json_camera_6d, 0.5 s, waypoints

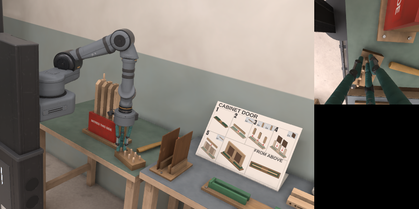R -177 215 1480, -13 93 34, -16 -36 92, 22. Base. Camera 1503, 12 -93 -34
{"arm": {"position": [-0.177, 0.215, 1.480], "rotation": [-0.979, -0.067, -0.195, -0.159, -0.360, 0.919], "gripper": 0.022}, "base": [0.000, 0.000, 0.000]}

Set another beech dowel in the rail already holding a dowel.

{"arm": {"position": [-0.177, 0.215, 1.480], "rotation": [-0.979, -0.067, -0.195, -0.158, -0.360, 0.919], "gripper": 0.010}, "base": [0.000, 0.000, 0.000]}
